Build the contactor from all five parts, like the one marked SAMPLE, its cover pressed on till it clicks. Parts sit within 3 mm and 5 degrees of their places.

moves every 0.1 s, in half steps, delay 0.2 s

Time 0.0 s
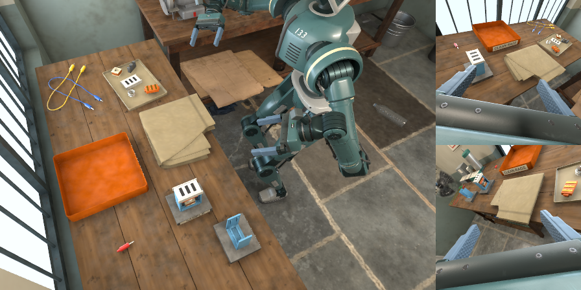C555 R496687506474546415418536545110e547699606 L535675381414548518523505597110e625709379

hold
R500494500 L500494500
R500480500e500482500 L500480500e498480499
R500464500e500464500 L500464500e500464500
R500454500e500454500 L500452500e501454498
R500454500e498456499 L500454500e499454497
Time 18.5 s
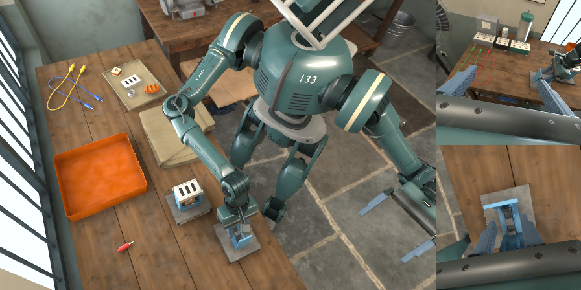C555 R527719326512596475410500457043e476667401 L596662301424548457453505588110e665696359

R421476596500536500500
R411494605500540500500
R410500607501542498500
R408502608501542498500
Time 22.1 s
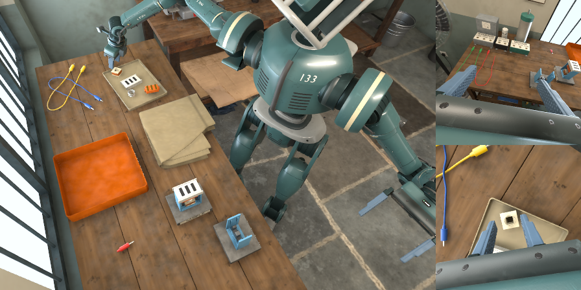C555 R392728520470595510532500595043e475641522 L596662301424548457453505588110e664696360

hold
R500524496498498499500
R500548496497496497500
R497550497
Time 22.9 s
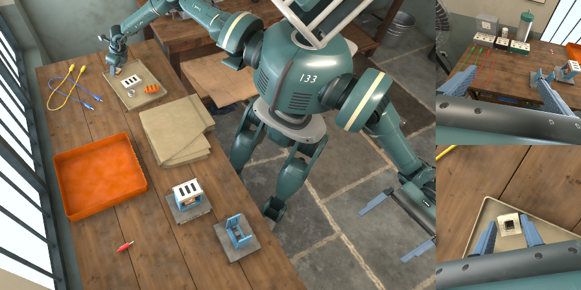C555 R392738519471595509531501595043e470644519 L596662301424548457453505588110e664696360

hold
R500500500500500500460
R500500500500500500460
R500500500500500500460
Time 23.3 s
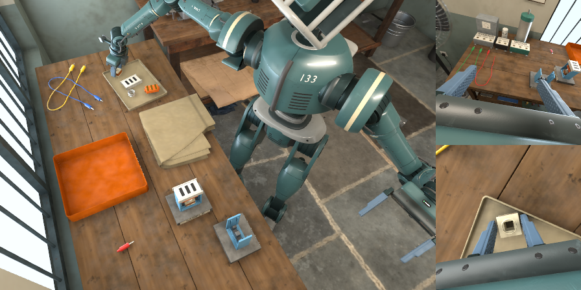C555 R392739519471595509531501595043e470644518 L596662301424548457453505588110e664696360

R500500500500500500464
R500496500
R500478500
R501450498500498500500
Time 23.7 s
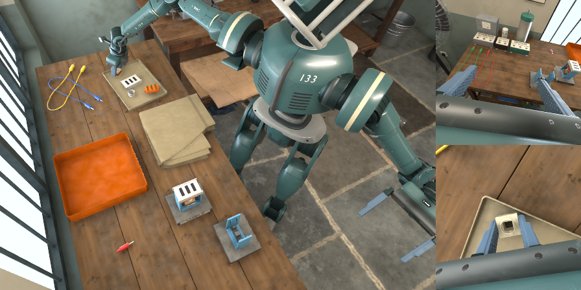C555 R392739520471595509531501595036e470644518 L596662301424548457453505588110e664696360

R503416497500490500500
R505392491500480500500e545480534
R514382475498472499500
R524386453498466499500
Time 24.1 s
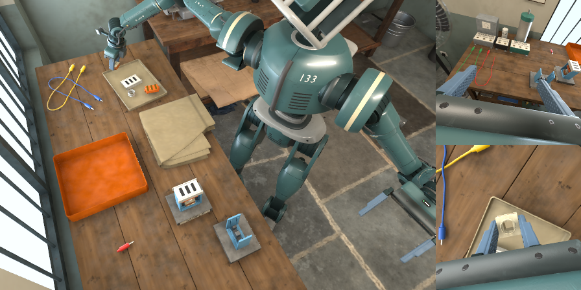C555 R392726519470595508526500596036e474641522 L596662301424548457453505588110e664696360

R540410429500464500500
R554438407500464500500e543482521
R564468392500464500500
R567488384498464499500
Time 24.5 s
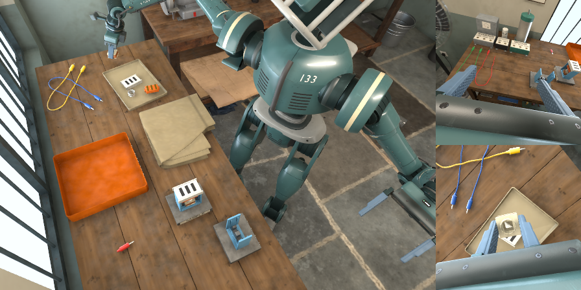C555 R401703505469595499498500600036e487634529 L596662301424548457453505588110e665696360

R568502382499464497500
R564504381499464497500e494502498
R565504379498462499500e487508495
R563502378498462499500e478510492
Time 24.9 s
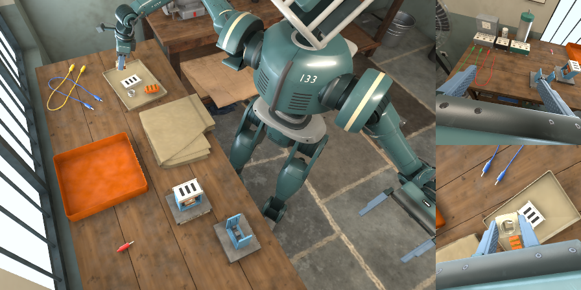C555 R413701483470595492475500597036e490632530 L596662301424548457453505588110e665696360

R563500378498464499500e464512482
R559500377500466500500e449518472
R559502377501464498500e441524469
R558502376499466497500
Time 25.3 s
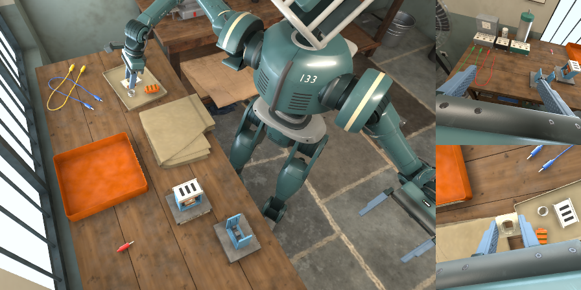C555 R427701458473595484450501587036e485634528 L596662301424548457453505588110e665696360

R555500378498468499500
R557500378500468500500
R559500379500468500500
R561500380500470500500
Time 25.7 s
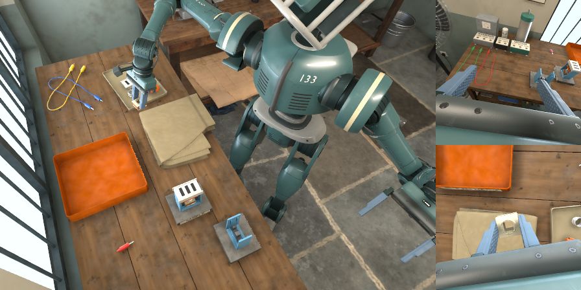C555 R439702432478595478430501572036e471640518 L596662301424548457453505588110e665696360

R567500386498470499500
R576500390498470499500e444540389
R585500393500470500500e451540385
R590498397500470500500e462536374
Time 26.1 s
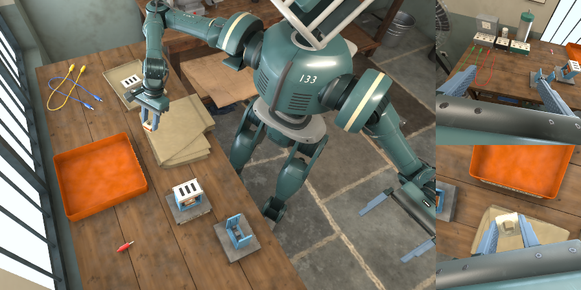C555 R453702407484595474416501554036e455651499 L596662301424548457453505588110e665696360

R593500402498470499500
R593500402498468499500
R594500405500468500500
R594500403500466500500
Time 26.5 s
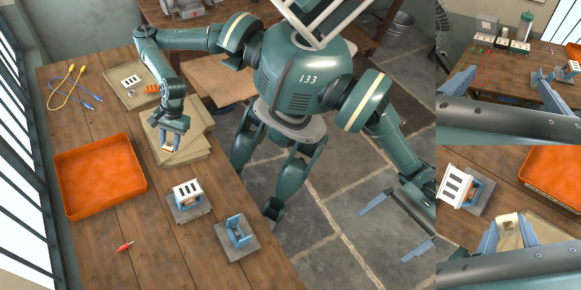C555 R475702383491595470405501531036e446660466 L596662301424548457453505588110e665696359

R593500402500466500500
R593500402498464499500e531504379
R591498402498464499500
R589498401498464499500
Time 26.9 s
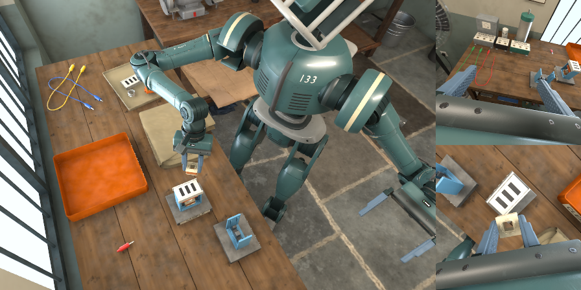C555 R492702365497595470400500510036e448663444 L596662301424548457453505588110e665696359

R588500398499464497500
R587502400499462497500
R585508400498462499500
R577518405498464499500
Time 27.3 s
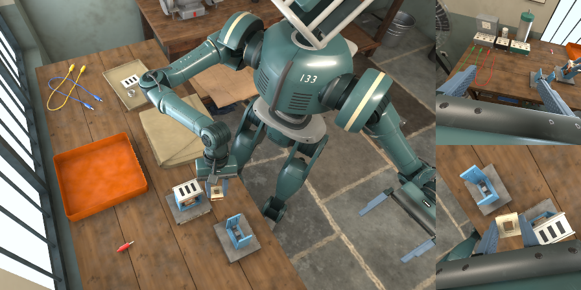C555 R511702343506595470401501483036e458663420 L596662301424548457453505588110e665696360

R557536429498470499500
R533548459498478499500
R513536483498488499500
hold
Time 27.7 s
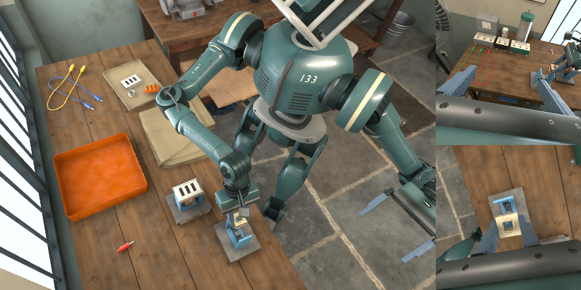C555 R526707326513595472409501460036e473663403 L597662301424548457453505588110e665696360

hold
hold
hold
R500524500
R502550501
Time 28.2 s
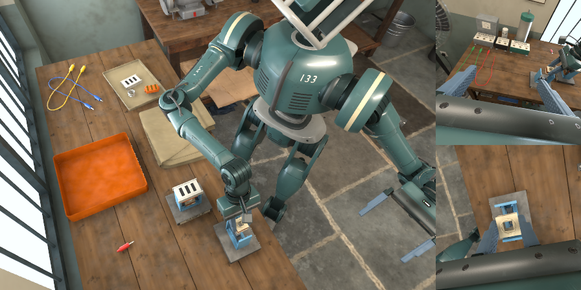C555 R527710325514595472410501456036e475666402 L596662301424548457453505588110e665696360

R502566501
R500562500499500502500
R500548500
R500532500
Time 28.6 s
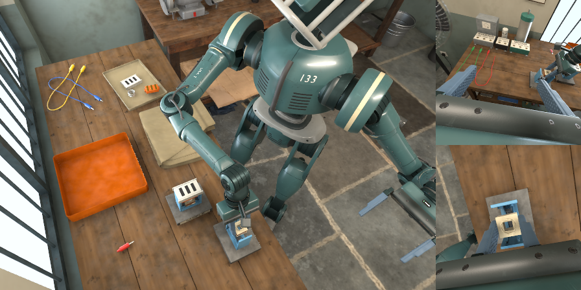C555 R527719325514595472410501457036e476670402 L596662301424548457453505588110e665696360

R500522500
R500520500
R500522500
R500520500
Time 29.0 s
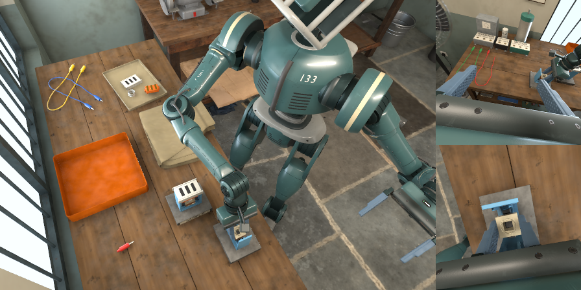C555 R527727325514595472410500457036e478673403 L596662301424548457453505588110e665696360

R499512502
R500504500
hold
hold
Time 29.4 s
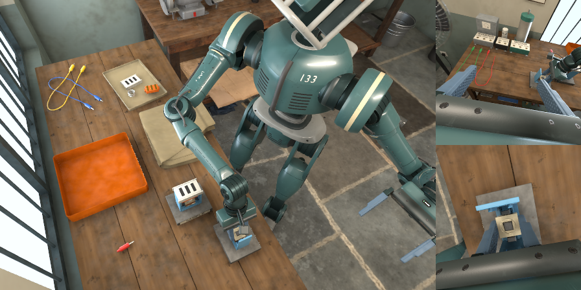C555 R527731325514595472410500457036e478675403 L596662302424548457453505588110e665696360

R500504500500500500510
hold
hold
R500500500
R500484500
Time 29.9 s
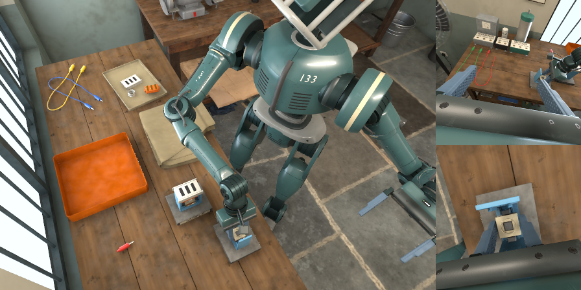C555 R527731325514595472410500457046e478675403 L596662301424548457453505588110e665696360

R500458500
R500424500
R497396501
R483398523501510498500
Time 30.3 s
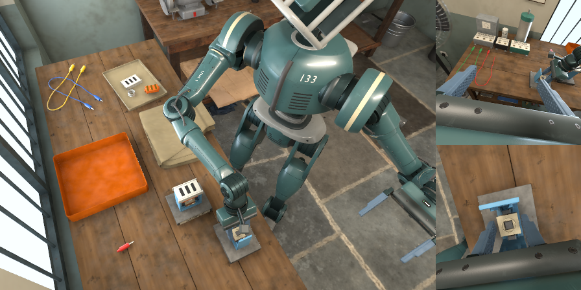C555 R527725325514595472410500457046e477671403 L596662301424548457453505588110e665696360

R454430560501524498500
R426466588500536500500
R415488600500544500500
R412500603500548500500
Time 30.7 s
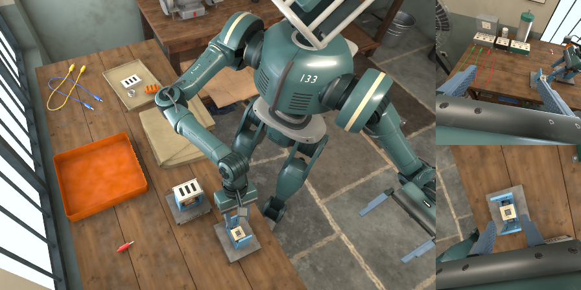C555 R522708331512595471407500464046e470665406 L597662301424548457453505588110e665696360

R409504605500548500500
R405504603500548500500
R404504601500548500500
R406502597499546502500
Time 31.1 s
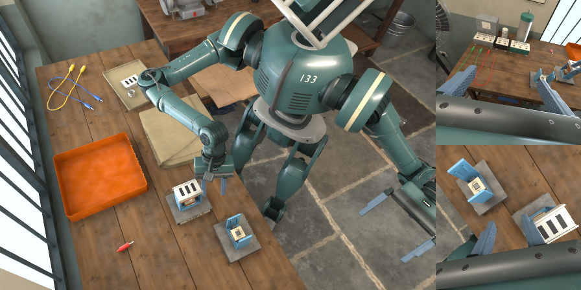C555 R504707352502594467400500496046e455666427 L596662301424548457453505588110e665696360

R401502597499546502500
R399502597500544500500
R400502595500542500500
R401502593499540502500
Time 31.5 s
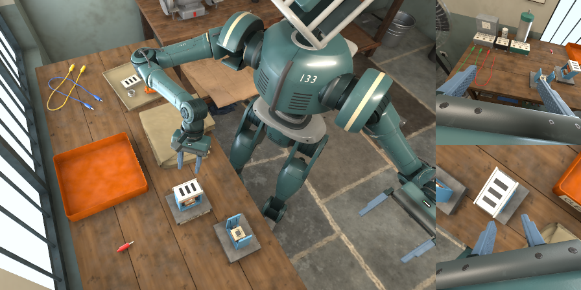C555 R483707373490594468405500530046e447665453 L596662301424548457453505588110e665696360

R401500593499540502500
R402498595499538502500
R409500600500536500500
R415500607500536500500
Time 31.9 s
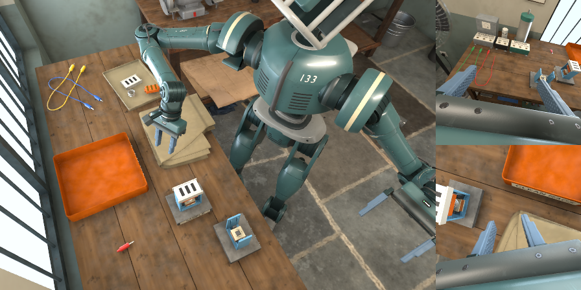C555 R462707393480594471418501558046e448659480 L596662301424548457453505588110e665696360

R421500613499538502500
R432500618499538502500
R441500623501538503500e566446585
R447502628501538503500e573454579
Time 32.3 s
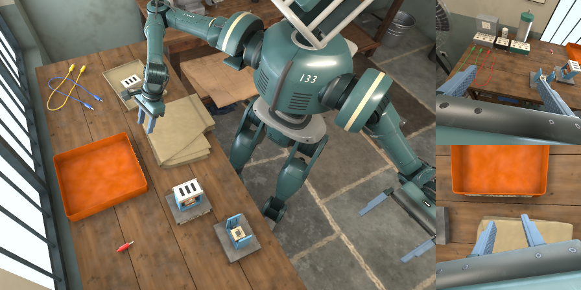C555 R444707415473594477437501578046e457649503 L596662301424548457453505588110e665696360

R450504626499540502500
R450508626499542502500
R451512629502544501500
R450518626502546501500
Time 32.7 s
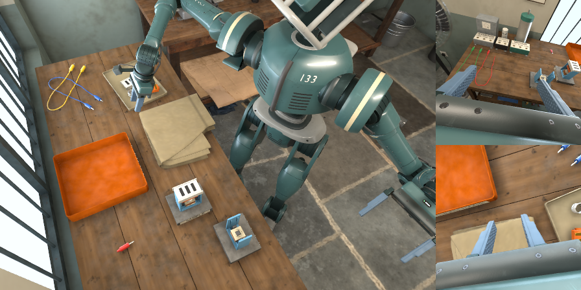C555 R432707442466593485462501592046e472639520 L596662301424548457453505588110e665696360

R449526624499548502500
R452546615499548502500
R461568597501546503500
R474578569501538503500e478520490
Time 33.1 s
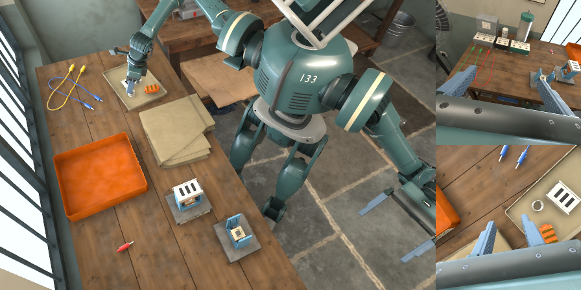C555 R421712469463593497495501600046e483632526 L596662301424548457453505588110e665696360

R486572542501526503500
R495550519502514501500
R500522506
hold
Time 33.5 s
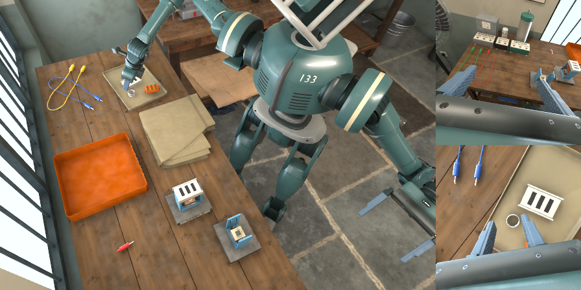C555 R415727484463592508523501597046e480635525 L596662301424548457453505588110e665696360

R500500500500500500500
hold
R503512499
R505532498498500499500
R505542498
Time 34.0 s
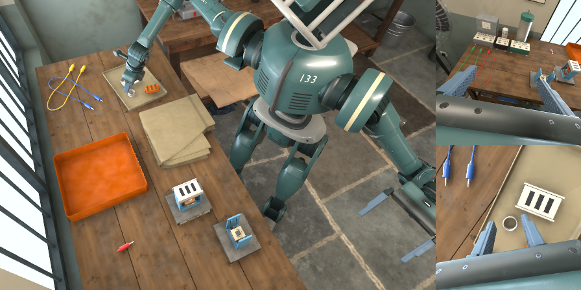C555 R414730485463592509525500597046e478636524 L596662301424548457453505588110e665696360

R503542499
R500528500
R500512500
hold
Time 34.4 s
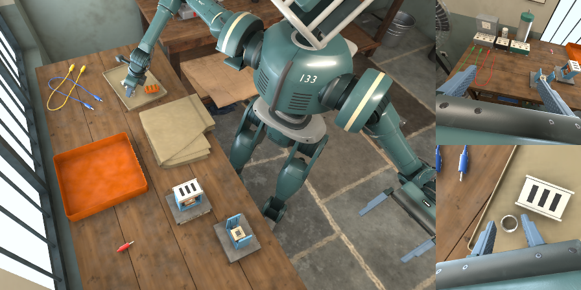C555 R415737485464593508525501597046e475637522 L596662301424548457453505588110e665696360

hold
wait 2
R499500502
hold
hold
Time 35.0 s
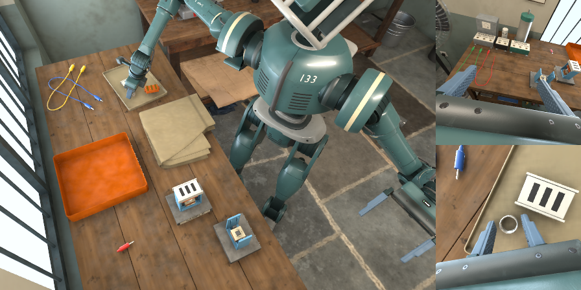C555 R415739485464593508525501597046e475638521 L596662301424548457453505588110e665696360

hold
R500500500500502500460
R500500500500502500460
R500500500500500500460
R500500500500500500467
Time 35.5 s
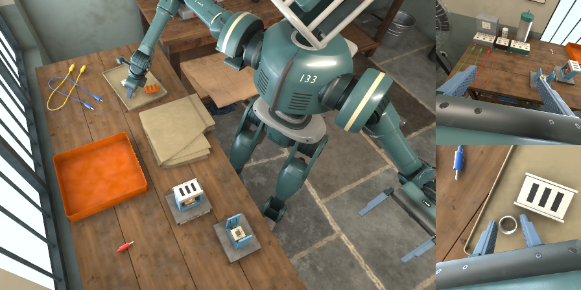C555 R415739485464593509526501597037e475638521 L596662301424548457453505588110e665696360

hold
hold
R500486500
R501464498
R499432497500492500500
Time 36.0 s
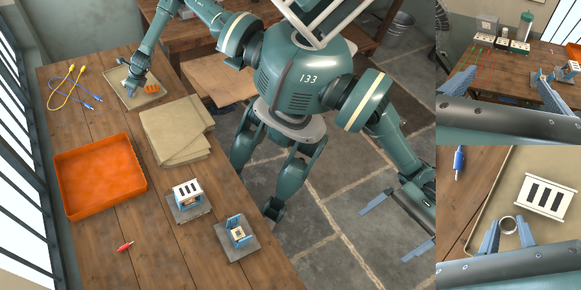C555 R415739485464593509526501597030e475638522 L596662301424548457453505588110e665696360

R496402494501480498500e546472526
R498384482499470497500e550472525
R506380462498462499500e547476522
R520396435500458500500e529486513
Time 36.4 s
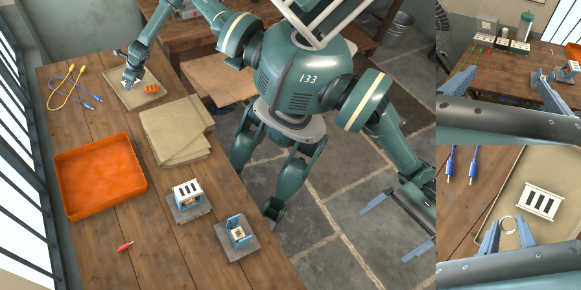C555 R415722485463593506517500599030e484632527 L596662301424548457453505588110e665696360

R535426406500456500500e506498502
R546458385500456500500e480508490
R549486375500456500500e458518480
R549498371500458500500e441528469
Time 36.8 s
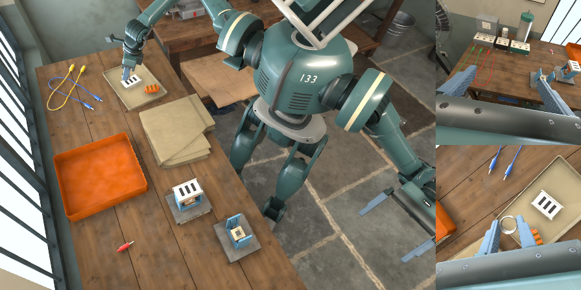C555 R419703472463593495489501599030e487630528 L597662302424548457453505588110e665696360

R547502370500460500500
R547502370498460499500
R549502371498462499500
R550500374500464500500
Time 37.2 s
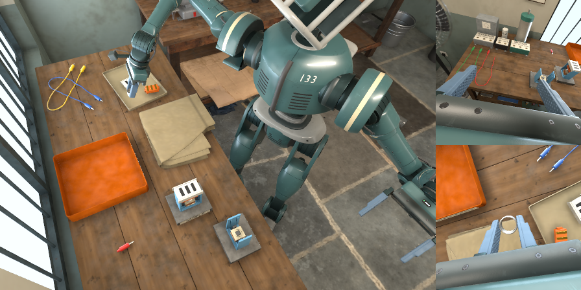C555 R431701441466593483456500590030e472638519 L596662301424548457453505588110e665696360

R556500376500466500500
R563500378500466500500
R572500384498468499500
R582502390498468499500e452548394
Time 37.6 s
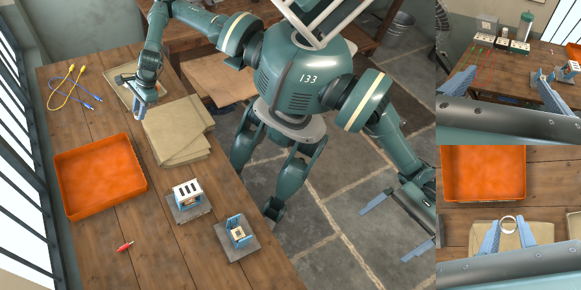C555 R441701418471593476436500577030e459647506 L596662301424548457453505588110e665696360

R590500397500466500500
R597500402500464500500
R600502405500464500500
R602500406498464499500
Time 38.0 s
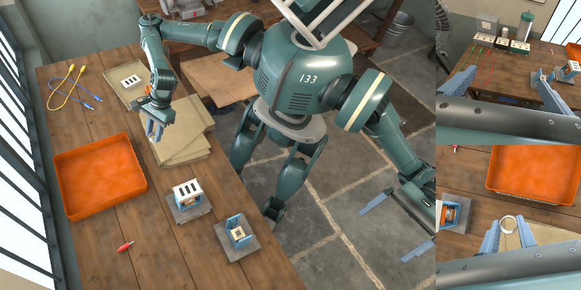C555 R458701395478593469419500559030e449658483 L596662301424548457453505588110e665696360

R604500407498462499500e502520377
R601500408500460500500
R599500407500458500500
R598500405498458499500
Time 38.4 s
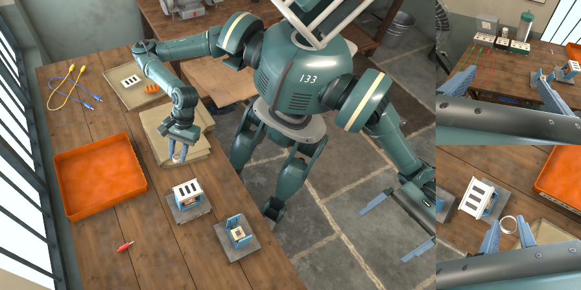C555 R479701375487593464406500535030e447665456 L596662301424548457453505588110e665696360

R596500404498458499500
R594500403498456499500
R593500401498456499500
R589504399498456499500
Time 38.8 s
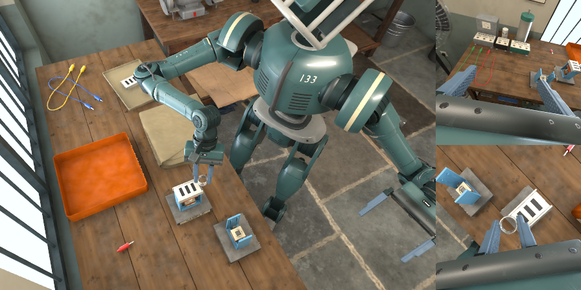C555 R500701354498593462400500505030e453667431 L596662301424548457453505588110e665696360

R587512400499456497500
R570528417499460497500
R547546445498468499500
R523544472498480499500
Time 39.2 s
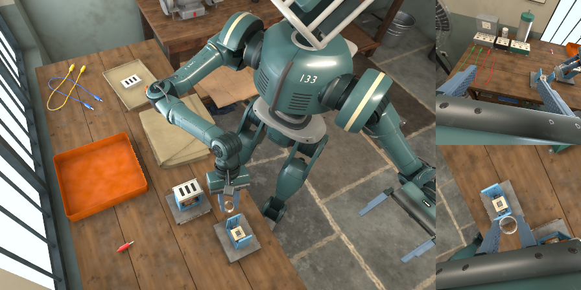C555 R520703333511593464404500472030e467667410 L596662301424548457453505588110e665696360

R508522490
hold
hold
R498520499
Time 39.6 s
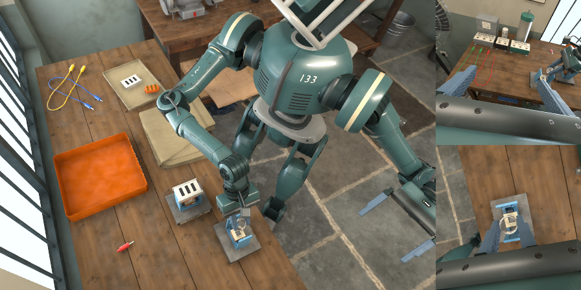C555 R527710325517592465410500457030e473669404 L596662301424548457453505588110e665696360

R498538499499500502500
R498554499
R498558499
R500548500
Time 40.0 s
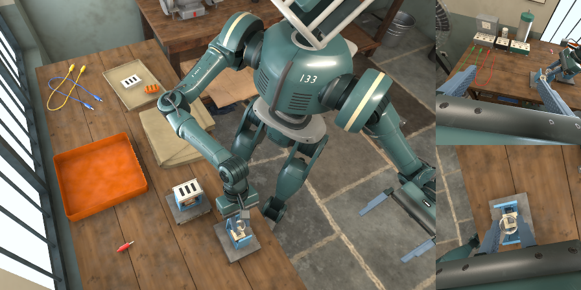C555 R527715325516592465410500457030e474672405 L596662301424548457453505588110e665696360

R500532500
R500522500
R499518502
R500510500
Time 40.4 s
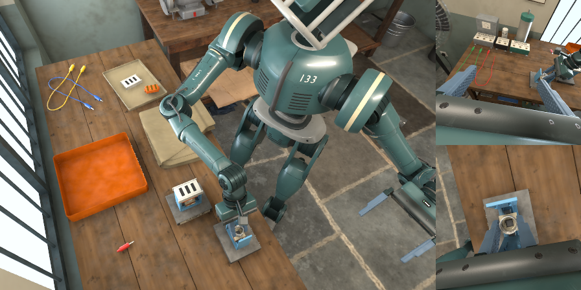C555 R527724325516592465410500457030e475675406 L596662301424548457453505588110e665696360

hold
hold
R500504500502500501511
hold
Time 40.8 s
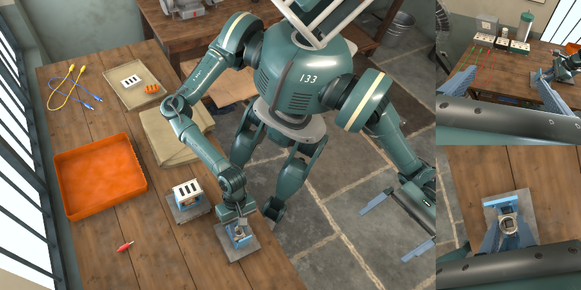C555 R527725325516592465410500457030e475676406 L596662302424548457453505588110e665696360

hold
hold
R500494500498500499509
R500470500
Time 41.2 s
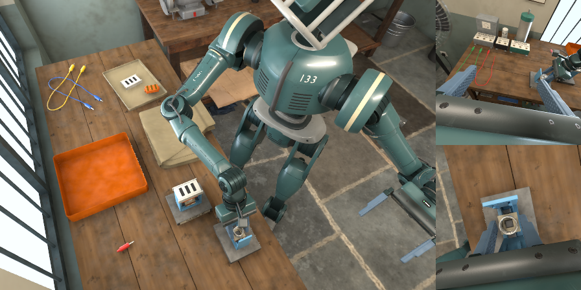C555 R527726325516593466410500457041e475677406 L596662301424548457453505588110e665696360

R497440501500500500500
R495410509
R487398523500504500500
R460424555500518500500
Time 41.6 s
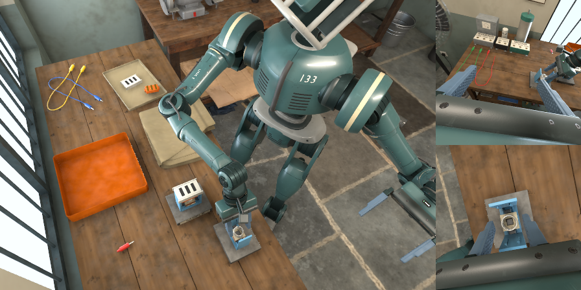C555 R527717326516592465410500457050e474674406 L596662301424548457453505588110e665696360

R434464590500532500500
R417492606500540500500
R412500608500542500500
R409504605500542500500
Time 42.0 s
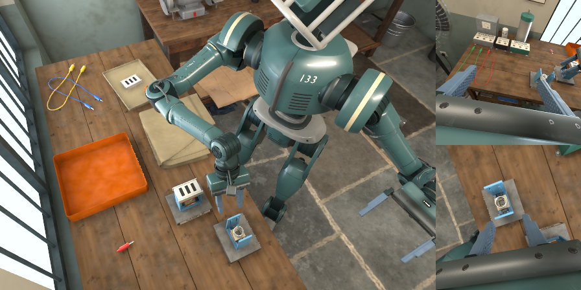C555 R514704342509592462403499476050e460668419 L596662301424548457453505588110e665696360

R403504602500542500500
R399502598500540500500
R396502595500538500500
R392502592500536500500
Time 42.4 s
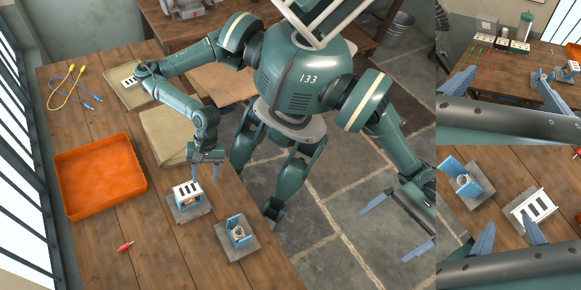C555 R497704361498592460400499502050e451668437 L596662301424548457453505588110e665696360

R391502589500532500500
R392502587500530500500
R394502588500528500500
R399500592500526500500
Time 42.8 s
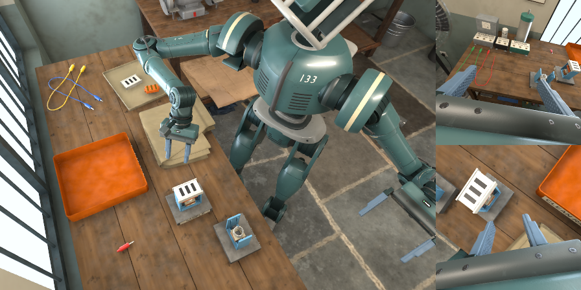C555 R471704383488591461405500530050e447663472 L596662301424548457453505588110e665696360

R405500599500524500500
R412500608499522502500
R421500613499522502500
R431498621502522501500
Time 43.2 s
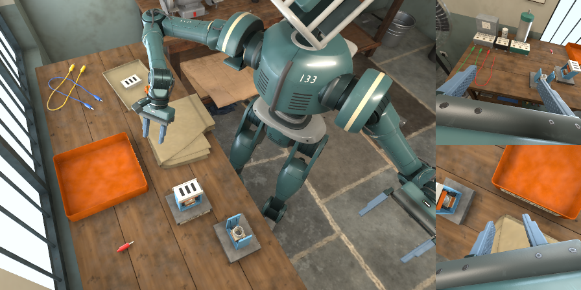C555 R453704401482591463411500545050e452656492 L596662301424548457453505588110e665696360

R440498625502522501500e577434589
R453500630499522502500e590436583
R464500634499524502500e596438573
R475500638500526500500e603438562
